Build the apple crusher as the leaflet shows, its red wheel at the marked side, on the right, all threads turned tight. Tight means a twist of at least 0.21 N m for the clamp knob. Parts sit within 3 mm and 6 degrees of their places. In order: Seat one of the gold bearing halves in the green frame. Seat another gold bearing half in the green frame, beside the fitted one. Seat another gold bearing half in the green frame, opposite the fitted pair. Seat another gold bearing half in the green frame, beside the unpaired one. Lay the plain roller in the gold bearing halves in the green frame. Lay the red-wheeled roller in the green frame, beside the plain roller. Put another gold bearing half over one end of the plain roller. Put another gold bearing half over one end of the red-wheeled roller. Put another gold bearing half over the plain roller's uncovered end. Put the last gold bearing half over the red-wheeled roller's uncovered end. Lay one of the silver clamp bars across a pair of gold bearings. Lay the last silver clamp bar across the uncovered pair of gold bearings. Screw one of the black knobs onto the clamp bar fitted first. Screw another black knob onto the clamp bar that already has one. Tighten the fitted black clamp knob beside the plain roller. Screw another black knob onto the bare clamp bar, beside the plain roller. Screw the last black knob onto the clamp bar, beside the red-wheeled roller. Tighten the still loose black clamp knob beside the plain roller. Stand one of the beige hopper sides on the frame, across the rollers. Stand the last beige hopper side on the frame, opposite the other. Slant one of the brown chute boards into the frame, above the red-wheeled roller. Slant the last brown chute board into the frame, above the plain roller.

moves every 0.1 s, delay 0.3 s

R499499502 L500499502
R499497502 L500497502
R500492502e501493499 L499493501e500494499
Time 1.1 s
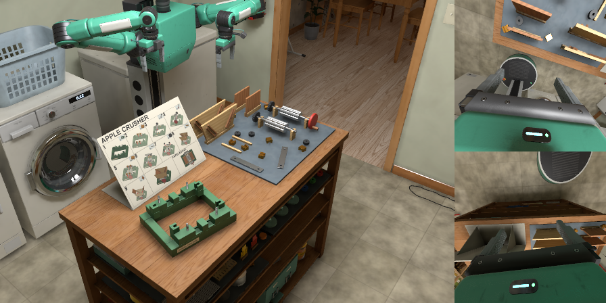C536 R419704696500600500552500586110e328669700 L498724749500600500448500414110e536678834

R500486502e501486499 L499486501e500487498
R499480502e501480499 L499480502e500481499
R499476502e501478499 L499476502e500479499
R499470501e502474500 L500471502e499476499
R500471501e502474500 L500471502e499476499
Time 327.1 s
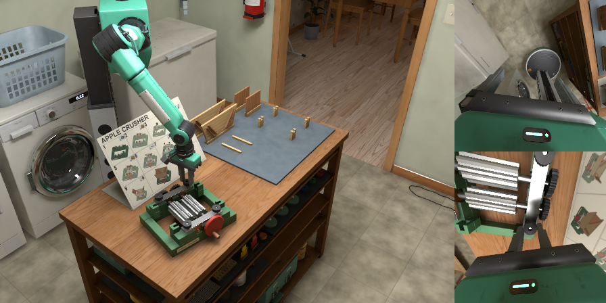C536 R463763565501600500427501569029e409634585 L443683824500600500522500402110e394654899

R498500500501517500500
hold
hold
hold
R499498501499476500500
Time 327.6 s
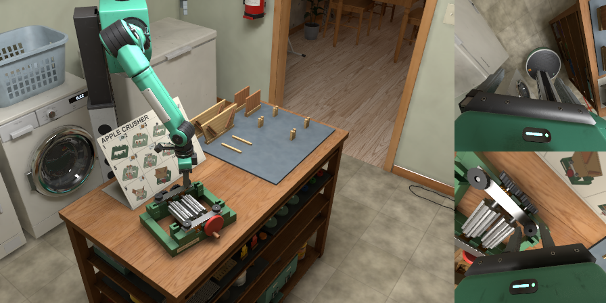C536 R462763565501600500488500599038e413632586 L443683824500600500521500402110e394654899

R499498501499452500500e488508496
R499499501500441500500
R499499500500440500500
R499499500500440500500
R500499501500440499500e489508497
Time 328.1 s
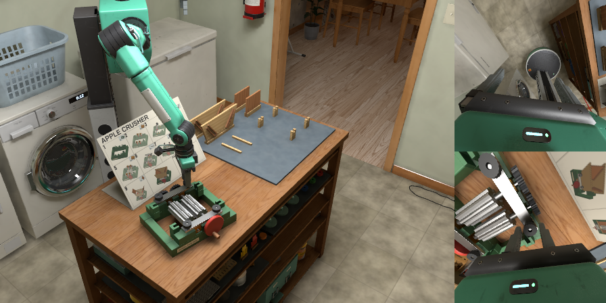C536 R462763565500600500446501584038e409634585 L443683824500600500521500402110e394655899

R499499501500440499500
R499498501499440499500
R498499500499440500500e491508497
R499499500499439500500
R499499500500440500500
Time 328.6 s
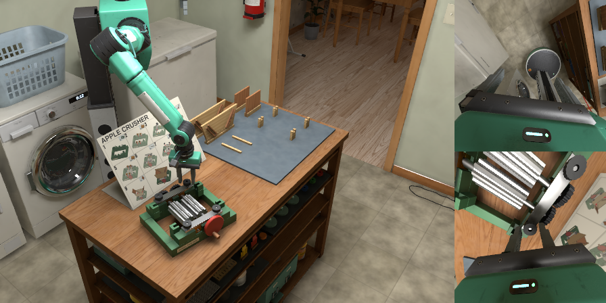C536 R462763565501600500400501492038e404638584 L443683824500600500521500402110e394655899

R499499501500440500500
R499499501500440500500e492508498
R499499501500439499500
R499498501500440499500
R499498500500440500500
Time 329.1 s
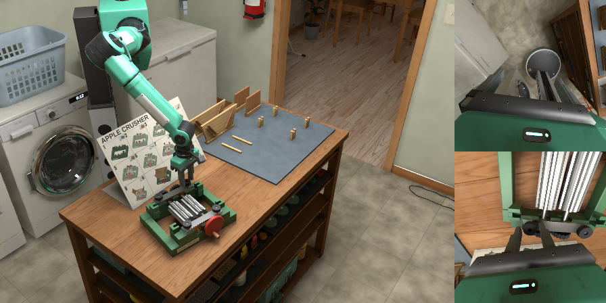C536 R462763565500600500461500408038e400642583 L443683824500600500521500402110e394654899

R499499500500440500500e495506499
R499499501500440500500
R499499501500440499500
R499499501500441499500e494505499
R499499500500440500500
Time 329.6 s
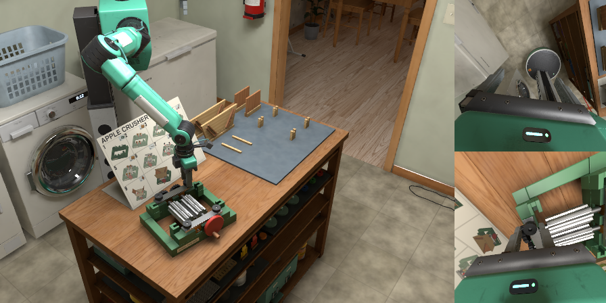C536 R462763565500600500564500423038e397644582 L443683824500600500521500402110e394655899

R499499501499439500500
R500499501500440500500e495506499
R499499501500439500500
R499499500500440500500
R499499500500444500479e496503500
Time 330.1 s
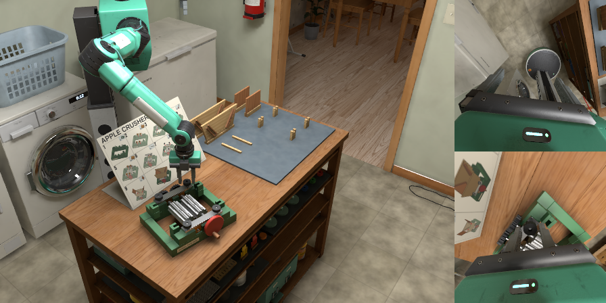C536 R462763565500600499598500521038e394647582 L443683824500600500521500402110e394654899

R499498501500464500500
hold
hold
R499498501500504499500
R499499501500524499500
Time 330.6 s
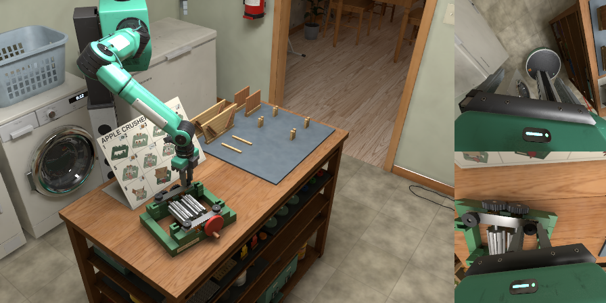C536 R462763565500600500548500588029e393649582 L443683824500600500521500402110e394655899

R499499501500546500500e503497500
R499499501500558500500
R499499501500560500500e503498500
R499499501500560500500
R499499501500560500500
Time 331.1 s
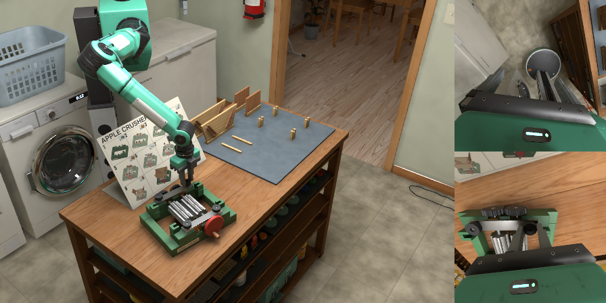C536 R462763565500600499581500559029e394647582 L443683824500600500521500402110e394654899

R499499501501560500500
R499499501501561500500e505498500
R499499501500560500500
R500499501500560500500
R500499501500560500500e506496501
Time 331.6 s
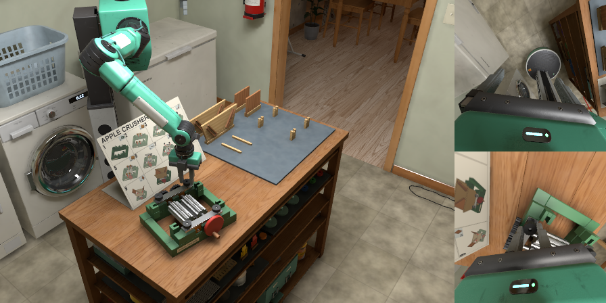C536 R462763565500600500590500456029e396645582 L443683824500600500521500402110e394654899

R500499501500561500500
R500499501500561500500
R500499501500560500500e506495501
R500499501500560500500
R500499501500560500500
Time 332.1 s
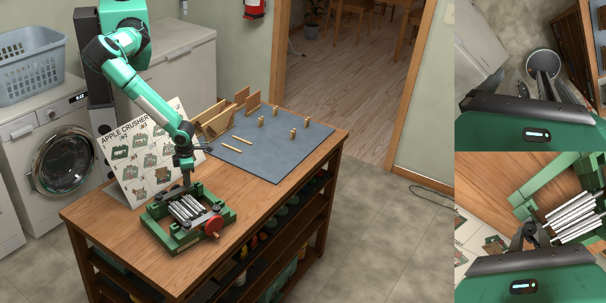C536 R462763565500600499502499400029e399642583 L443683824500600500521500402110e394655899

R499499501500561500500e507495501
R499499501500560500500
R499499500500560500500
R499499500500560500500
R499499500500561500500e508495502
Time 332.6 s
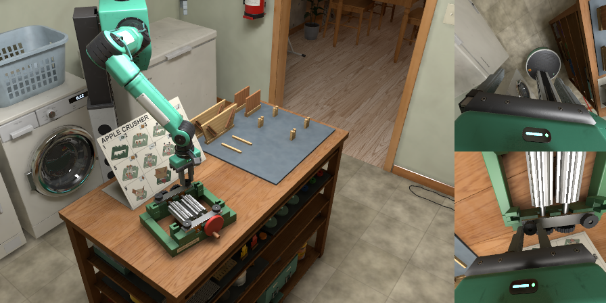C536 R462763565500600500412500452029e403639583 L443683824500600500521500402110e394654899

R499499501500560500500
R499499501500560500500
R499499501500560500500e511494503
R499499501500560500500
R499499501500556500510
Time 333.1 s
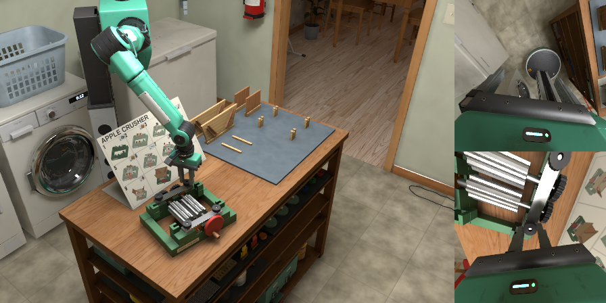C536 R463763565501600500417501555029e408635585 L443683824500600500522500402110e394654899

R499499501500536500509
R498499500500515500500
hold
hold
hold
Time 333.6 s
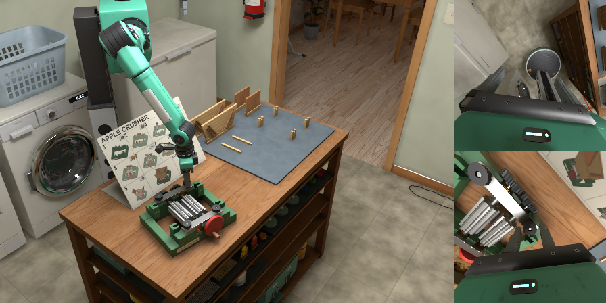C536 R463764565501600499487501599038e413633586 L443683824500600500521500402110e394655899

hold
R499499501500475500500
R499499501500451500500e488509495
R499499501500441500500
R499499500500440500500
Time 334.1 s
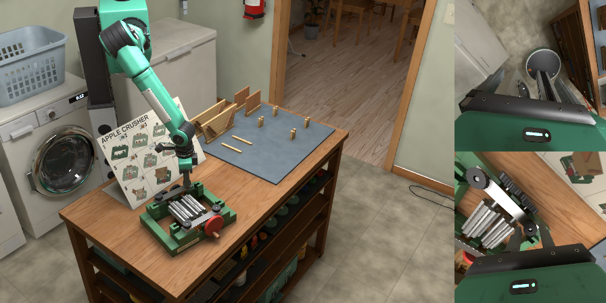C536 R462763565501600499485501599038e412633586 L443683824500600500521500402110e394655899

R498499500500440500500e489508497
R499498501500440500500
R499499501500440500500
R499499500500440499500e491507498
R499499500500440499500
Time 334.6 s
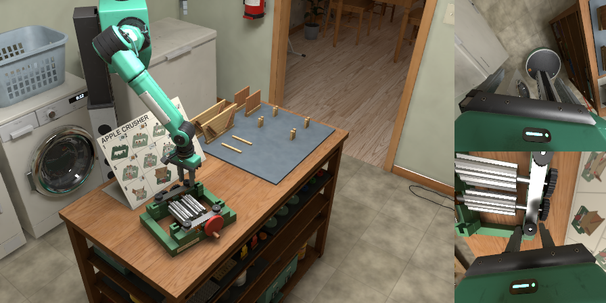C536 R462764565500600500406500535038e405637584 L443683824500600500521500402110e394654899

R499498501499440499500
R498498501499440500500e492506498
R499499501500440500500
R499499500500440500500
R499499500500440499500
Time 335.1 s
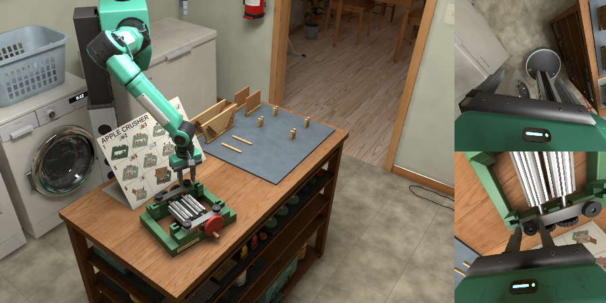C536 R463763565500600499426500433038e401640583 L443683824500600500521500402110e394655899

R499499500500440499500e492508498
R499499501500441500500
R499499501500440500500
R498499501500439500500
R499498500500440499500e494506499
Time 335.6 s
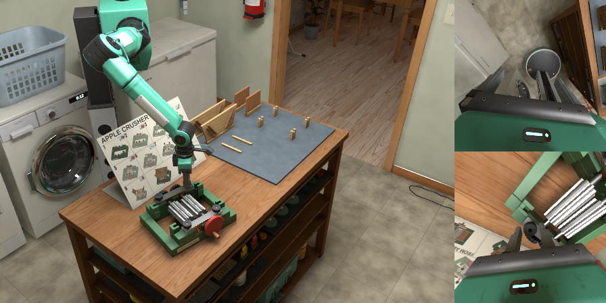C536 R463764565501600500524500403038e397644582 L443683824500600500521500402110e394654899

R499498501500440499500
R499499501500441500500
R499499500499440500500e496506499
R499499500499440500500
R499499501500440500500
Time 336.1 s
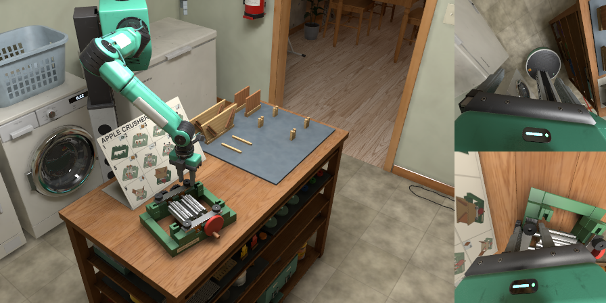C536 R462763565501600500597499477038e395646582 L443683824500600500521500402110e394654899

R499499501500440500500e496506499
R499499500500444500480
R499499500500464500500
R499499501500486500500
hold
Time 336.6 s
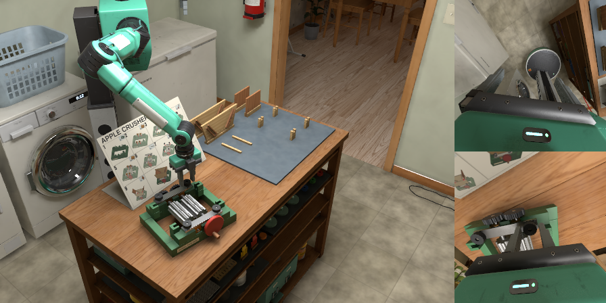C536 R463764565500600500566500575037e393649582 L443683824500600500521500402110e394654899

R499499501500504500500
R499499501500524500500
R499499501500546500500e502499500
R499499501500558500500
R499499501500560500500
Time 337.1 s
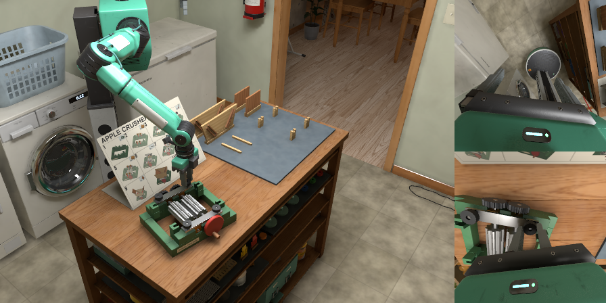C536 R463764565500600500553500585028e393648582 L443683824500600500521500402110e394654899

R499499501500561500500
R499499501500560500500e505498500
R499499501500560500500
R499499501500561500500
R499499501501560500500
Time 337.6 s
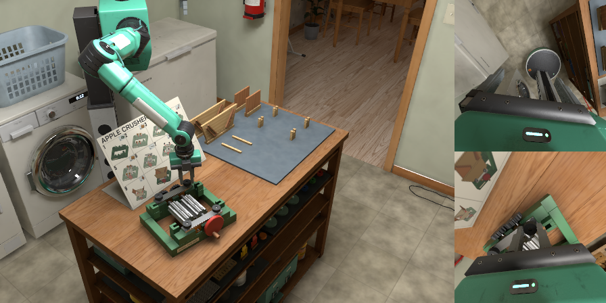C536 R462764564500600499600500498028e395646582 L443683824500600500521500402110e394654899

R500499501501560500500e504496501
R500499501500560500500
R500499501500560500500e505496501
R500499501500560500500
R500499500500560500500
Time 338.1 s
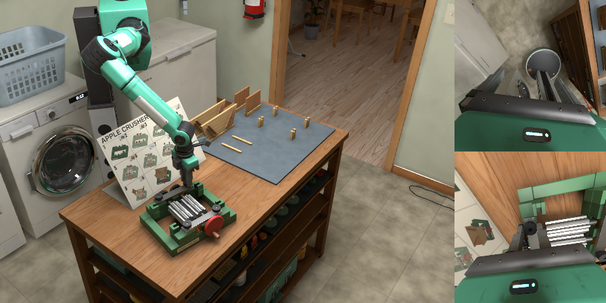C536 R462764565500600500544500410028e398644582 L443683824500600500521500402110e394655899

R500499500500560500500e505496501
R500499500500560500500
R500499500500560500500
R500499500500560500500e507495501
R500499500500561500500
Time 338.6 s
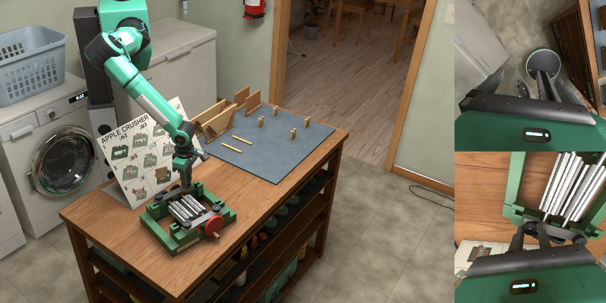C536 R462764565500600500441500419028e401641583 L443683824500600500521500402110e394655899

R499499500500560500500
R499499500500560500500
R499499500500560500500e509495502
R499499500500560500500
R499499500500559500500
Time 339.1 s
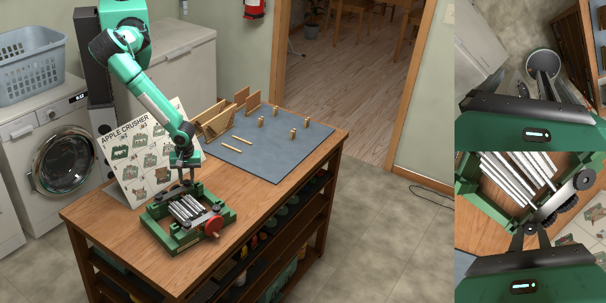C536 R462764565501600500401501515028e406637584 L443683824500600500521500402110e394654899

R498499500500560501500e511494503
R498499500500556501510
R498499500500536500509
R498499500500514500500
hold
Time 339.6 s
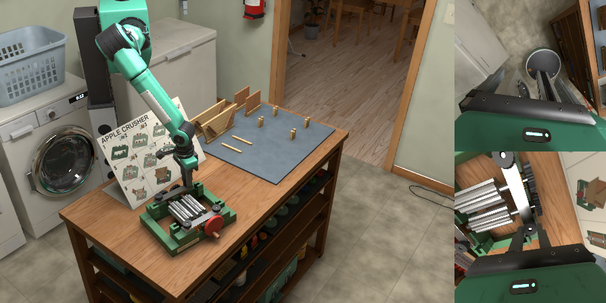C536 R463764565500600499467501594028e411634586 L443683824500600500522500402110e394655899

hold
hold
R499499501500476500500
R499499501500452500500
R499499501500441500500e487508496
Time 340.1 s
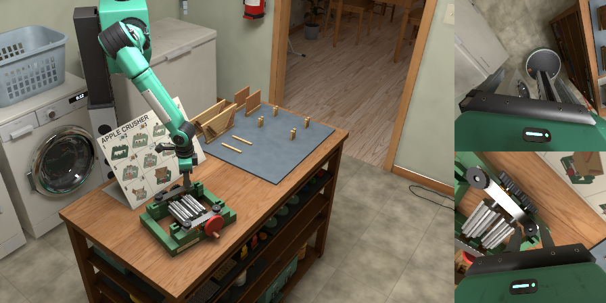C536 R462764565500600499488501599037e412633586 L443683824500600500521500402110e394655899

R499499500500440500500
R499499500500440500500
R499499501500439500500e490508497
R499499501500440499500
R499499501500440499500
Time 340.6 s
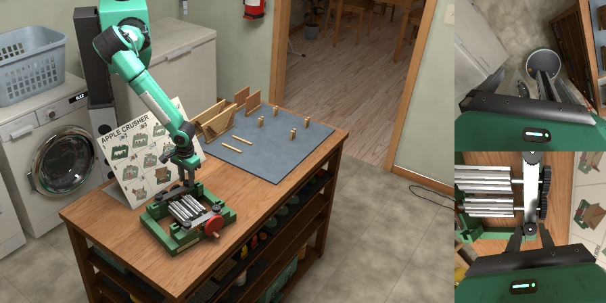C536 R462764565500600500411500545037e406637584 L443683824500600500521500402110e394654899

R499498500500440500500
R499499501500440500500e492507498
R499499501500441499500
R499499501500440499500
R499498500499440500500e493507498
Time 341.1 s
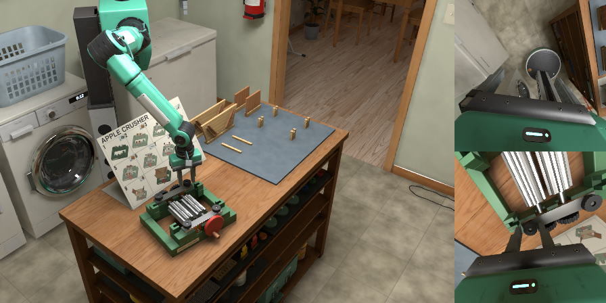C536 R463764565500600500419500441037e402640583 L443683824500600500521500402110e394655899

R499499500499440500500
R499499501500440500500
R499499501500440500500
R499499500500440499500e493507499
R498499500500440499500
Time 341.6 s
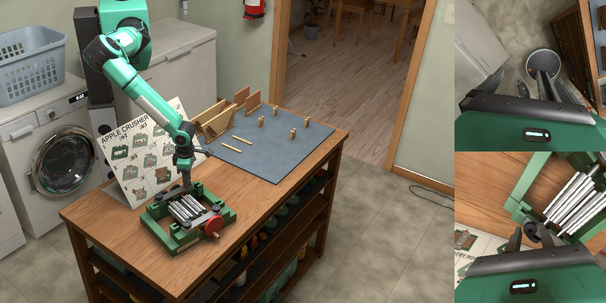C536 R463764565500600499514499401037e398643582 L443683824500600500521500402110e394654899

R498498500500441500500
R499498501500440500500
R500499501500440500500e494506499
R499499501500440500500
R499499500500440500500
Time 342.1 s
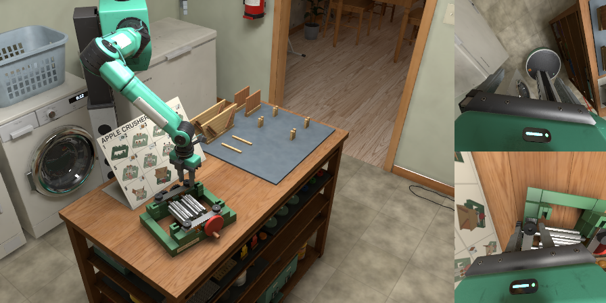C536 R462764565501600500594499467037e396646582 L443683824500600500521500402110e394655899

R499499500500440500500
R499499501500440500500e495506499
R499499501500444499480
R499499501500464499500
R499499501500486500500
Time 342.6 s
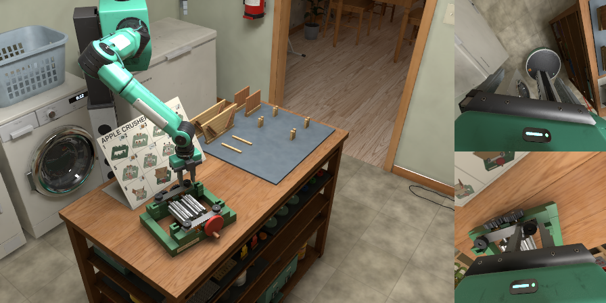C536 R463764565500600500574500568037e394648582 L443683824500600500521500402110e394655899

hold
R499499501499504500500
R499499501499524500500
R499499501500546500500e503499500
R499499501500558500500
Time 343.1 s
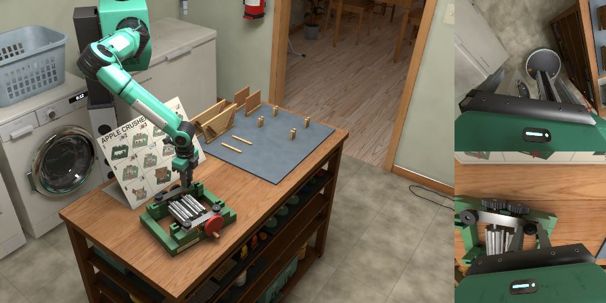C536 R463764565500600500550500587029e393649582 L443683824500600500521500402110e394654899

R499499501500559500500
R499499501500560500500e505497500
R499499501500560500500
R499499501500561500500
R499499501501561500500
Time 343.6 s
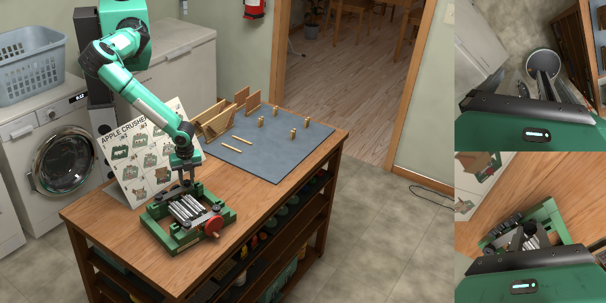C536 R462764564500600499600500509029e395647582 L443683824500600500521500402110e394654899

R500499501501560500500e504496501
R500499501500560500500
R500499501500560500500e504496501
R500499501500560500500
R500499501500560500500
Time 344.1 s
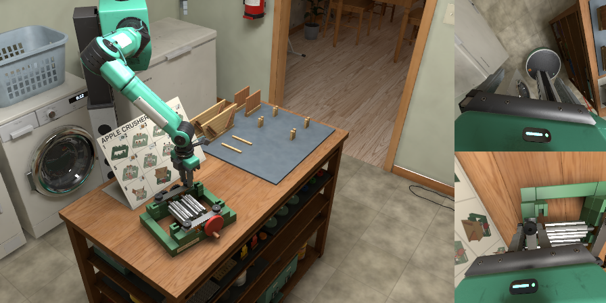C536 R462764565500600500554499416029e397644582 L443683824500600500521500402110e394655899

R500499501500561500500e505495501
R500499500500561500500
R500499500500560500500
R500499500500560500500e506496501
R500499500500560500500
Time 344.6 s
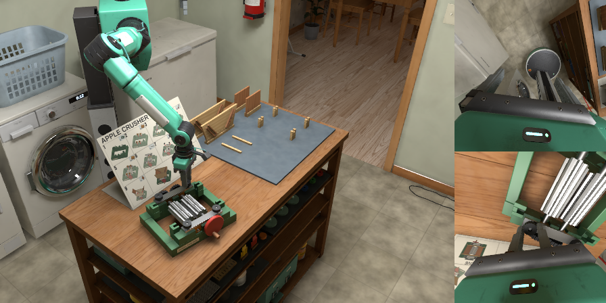C536 R462764565500600500450500413029e400642583 L443683824500600500521500402110e394655899

R500499500500560500500
R499499500500560500500
R499499500500560500500e509494502
R499499499500560500500
R499499500500560500500e508495502
